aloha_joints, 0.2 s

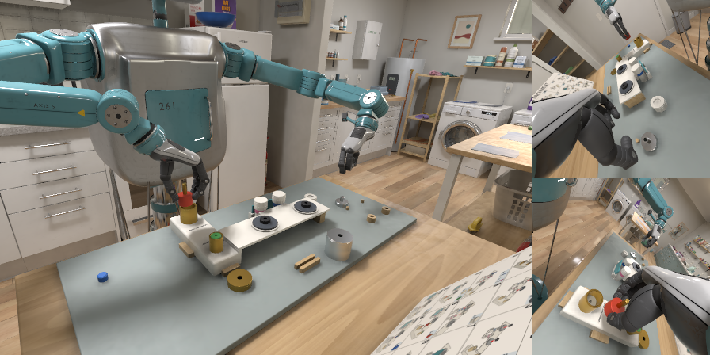R joints 79 61 -90 128 81 -46 -8, 364 -139 139, 1 2 -100, 29 96 2, 25, tips 15 26 125, 24 66 126, 6 66 125. L joints 72 55 -73 72 115 -70 -72, 511 317 122, 0 -2 -100, -18 98 -2, 23, tips 16 -20 107, 17 -73 107, 6 -44 74. Torso joints 372. Base. Camera 898 -439 436, -63 67 -39, 71 70 5
[1.263, 0.960, -1.271, 1.253, 2.002, -1.227, -1.264, 0.24, 0.016, -0.020, 0.107, 0.017, -0.073, 0.107, 0.006, -0.044, 0.074, 1.381, 1.067, -1.563, 2.225, 1.415, -0.805, -0.148, 0.26, 0.015, 0.026, 0.125, 0.024, 0.066, 0.126, 0.006, 0.066, 0.125, 0.372, 0.000, 0.000, 0.000]

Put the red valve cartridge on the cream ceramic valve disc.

[1.262, 0.961, -1.270, 1.254, 2.001, -1.226, -1.263, 0.25, 0.016, -0.020, 0.107, 0.017, -0.074, 0.107, 0.006, -0.044, 0.074, 1.355, 1.026, -1.575, 2.266, 1.391, -0.803, -0.163, 0.11, 0.016, 0.038, 0.122, 0.023, 0.060, 0.124, 0.006, 0.061, 0.124, 0.372, 0.000, 0.000, 0.000]
